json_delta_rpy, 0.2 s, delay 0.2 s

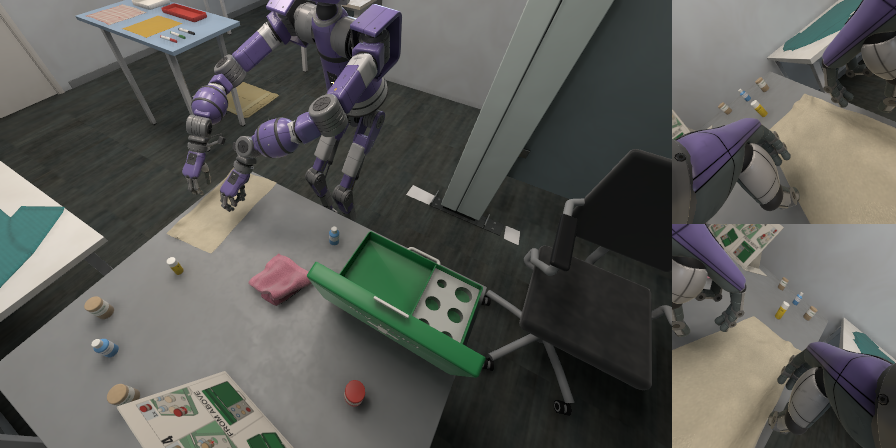R 655 -121 807, 0 0 -100, 93 36 0, 40, tips 15 19 124, 24 74 126, 6 74 126, -10 40 66. L 623 36 807, 0 0 -100, -100 -3 0, 39, tips 15 -20 124, 24 -74 126, 6 -74 125, -10 -40 66. Base. Camera 956 794 1648, -47 -39 -79, -65 76 1

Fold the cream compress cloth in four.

{"right": {"position": {"x": -0.9, "y": 2.5, "z": -23.4}, "grip": 0.41}, "left": {"position": {"x": -2.9, "y": -2.3, "z": -23.1}}}
